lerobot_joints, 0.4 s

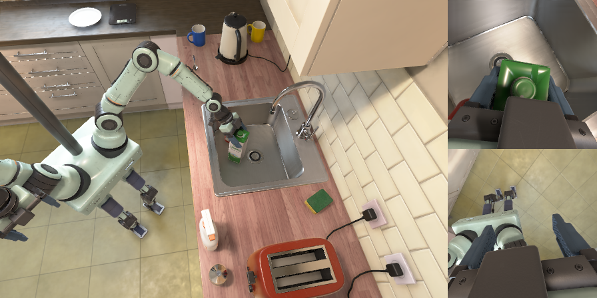R joints 5 -22 16 99 -15 100 6, 195 -240 1215, 0 0 -100, 0 -100 0, 94. L joints 47 18 22 101 -3 12 -32, 476 436 948, 65 4 -76, 6 -100 0, 69. Torso joints 325. Camera 687 -135 1899, -23 44 -87, 86 52 4
{"right_j1.pos": 4.7, "right_j2.pos": -22.0, "right_j3.pos": 16.0, "right_j4.pos": 98.9, "right_j5.pos": -14.9, "right_j6.pos": 99.8, "right_j7.pos": 6.4, "right_grip.pos": 100, "left_j1.pos": 46.9, "left_j2.pos": 18.5, "left_j3.pos": 21.7, "left_j4.pos": 101.0, "left_j5.pos": -2.9, "left_j6.pos": 11.7, "left_j7.pos": -31.7, "left_grip.pos": 73, "t1.pos": 324.9}

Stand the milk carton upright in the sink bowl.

{"right_j1.pos": 4.7, "right_j2.pos": -22.2, "right_j3.pos": 15.9, "right_j4.pos": 99.1, "right_j5.pos": -14.9, "right_j6.pos": 99.8, "right_j7.pos": 6.3, "right_grip.pos": 100, "left_j1.pos": 47.3, "left_j2.pos": 19.6, "left_j3.pos": 21.6, "left_j4.pos": 101.8, "left_j5.pos": -3.1, "left_j6.pos": 10.2, "left_j7.pos": -32.2, "left_grip.pos": 70, "t1.pos": 325.1}
